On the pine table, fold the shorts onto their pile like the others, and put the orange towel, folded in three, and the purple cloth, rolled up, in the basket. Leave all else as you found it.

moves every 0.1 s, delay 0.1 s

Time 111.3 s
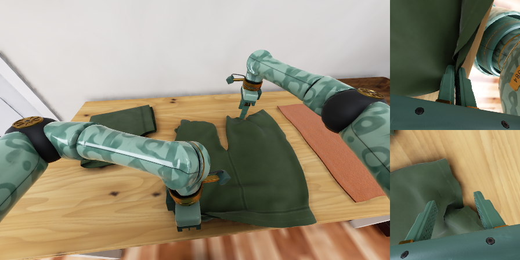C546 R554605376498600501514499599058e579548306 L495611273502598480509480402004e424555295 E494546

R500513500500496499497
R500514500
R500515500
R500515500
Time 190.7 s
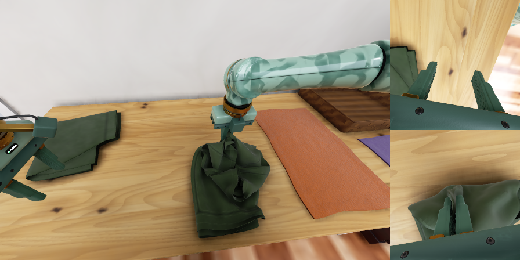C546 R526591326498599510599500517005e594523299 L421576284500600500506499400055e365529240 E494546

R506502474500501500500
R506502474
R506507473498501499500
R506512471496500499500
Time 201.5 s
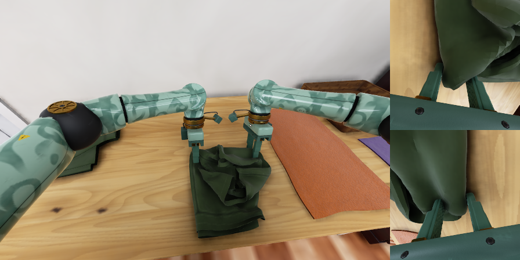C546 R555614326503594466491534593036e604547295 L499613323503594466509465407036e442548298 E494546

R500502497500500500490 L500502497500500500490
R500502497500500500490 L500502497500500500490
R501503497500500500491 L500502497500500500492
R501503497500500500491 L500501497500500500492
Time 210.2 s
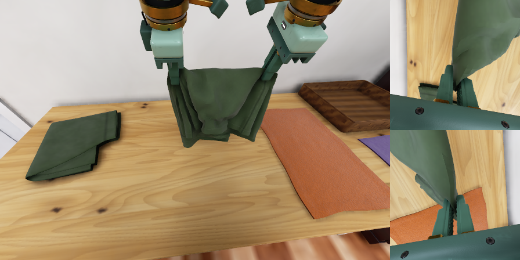C546 R544542336498594534494466594007e607514287 L487542333498594534505534406007e423501285 E494546

hold
hold
R502499498501506500500 L502500509502504503500
R504499496501511501500 L505499519504509505500
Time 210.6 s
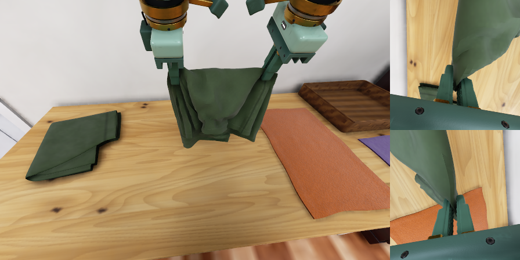C546 R544542336498594534495466594007e607514287 L487542333498594534505534406007e423501285 E494546

R505499495501514501500 L507499524504512506500
R505499495500514502500 L508499524505512506500
R504499495500514502500 L507499524505512507500
R503499495500514501500 L508499524505512507500
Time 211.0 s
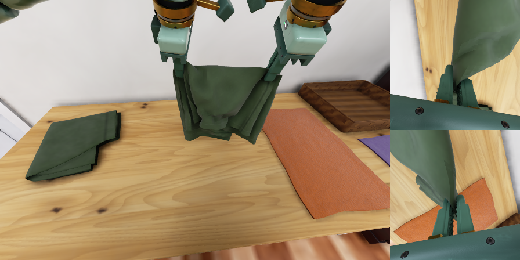C546 R546542335502594535515465593007e608511285 L490542343496592540486539409007e429505288 E494546

R502498495501514501500 L509499524506512506500
R500498495501514501500 L510499524506512505500
R499498495501514501500 L512499523506512504500
R499498496501514501500 L512499523507511504500
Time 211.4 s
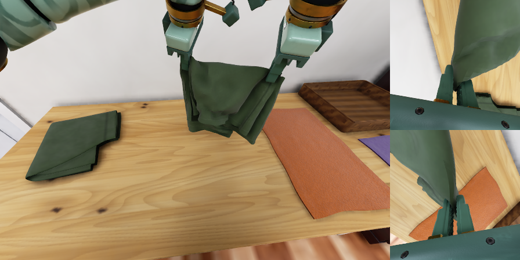C546 R547542333508593535534464587007e607508284 L493541353495588547468543416007e435509291 E494546

R500498496501514501500 L512499523507511505500
R499498496501514501500 L513499522507512505500
R498498497501513501500 L514499522507512504500
R496498497502513501500 L515498521508511503500
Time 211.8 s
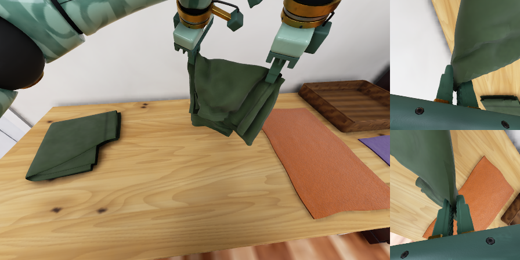C546 R546541332514593534551463578007e604503283 L498541363498584555452547426007e441514293 E494546

R495497498502514501500 L516499521508511502500
R495497498501514501500 L516499520508511502500
R495498498501514501500 L516499520508511502500
R495498498501514501500 L516499520508511502500
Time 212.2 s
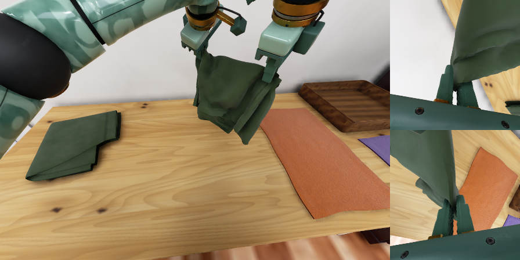C546 R545541331520592533566462565007e600499283 L504540372504578563440552439007e447518294 E494546

R494498499502514501500 L517499519508511501500
R493498501502514501500 L518499518508511501500
R493498501502514500500 L518498517508511500500
R493498501501514500500 L518498517508510500500
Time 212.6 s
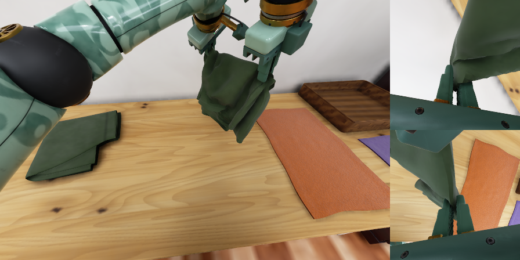C546 R542540332525592531578462549007e594494283 L511540380513571569430556455007e453521294 E494546

R492498501501514500500 L518498517508510500500
R493498501502512501500 L517498516508510500500
R496498500501508500500 L510499510
R498498499500503500500
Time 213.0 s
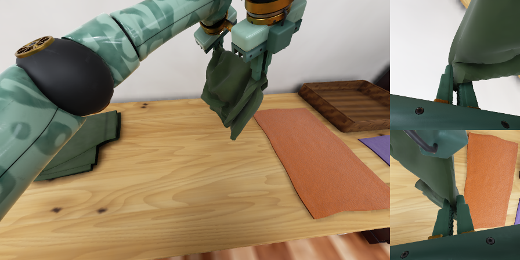C546 R539540333530591528586461533007e587490283 L519540386523565573425560471007e460523293 E494546

L500499500
R500499498 L499499500501500500500
hold
hold
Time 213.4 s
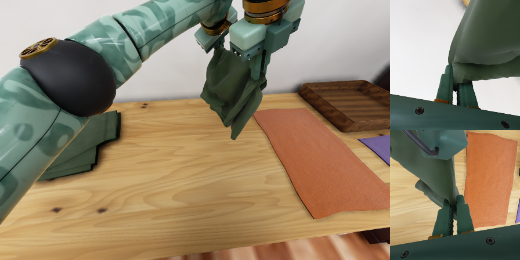C546 R539540333531591527586461532007e586489283 L519540387524564573425560472007e461524293 E494546

hold
B500502500
B500508500
B500518500
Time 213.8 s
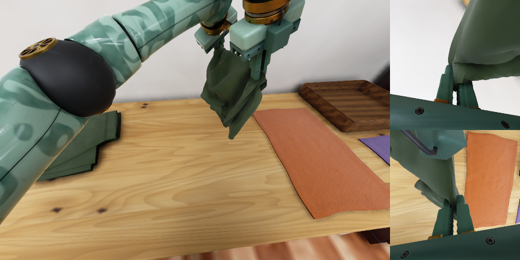C546 R539540333531591527586461532007e586489283 L519540387524564573425560472007e461524293 E494546

B500528500
B500538500
B500546500
B500554500
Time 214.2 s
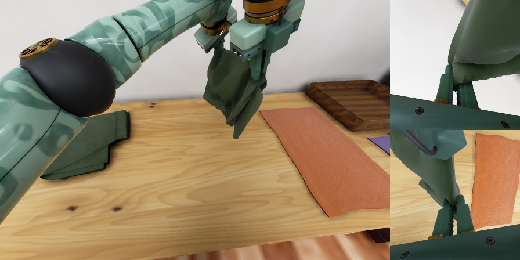C546 R539540333531591527586461532007e588489283 L519540387524564573425560472007e463524293 E494546

B500560500
B499565500
B499568500
B500570500
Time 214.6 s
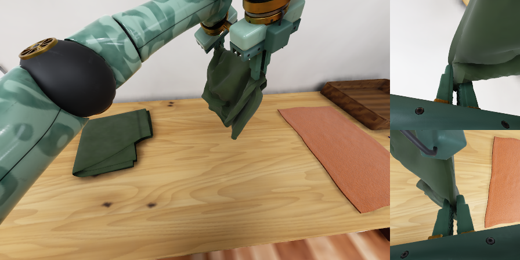C546 R539540333531591527586461532007e590489283 L519540387524564573425560472007e464524293 E494546

B500570499
B500569500
B500566500
B500562500
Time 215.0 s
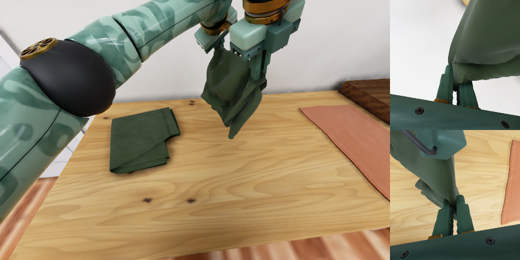C546 R539540333531591527586461532007e590489283 L519540387524564573425560472007e464524293 E494546

B499556500
B499549500
B500541500
B500532500
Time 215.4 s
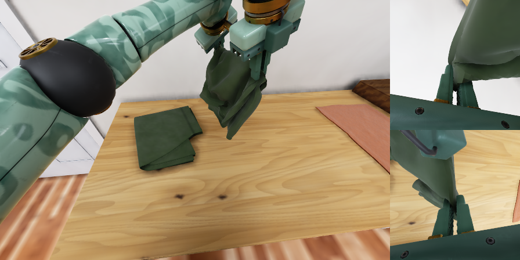C546 R539540333531591527586461532007e589489283 L519540387524564573425560472007e463524294 E494546

B500522500
B500512500
hold
hold
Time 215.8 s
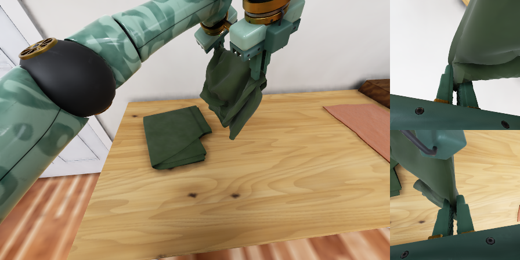C546 R539540333531591527586461532007e587489283 L519540387524564573425560472007e461524293 E494546

hold
hold
hold
R500499499500500500500 L500499499500500500500
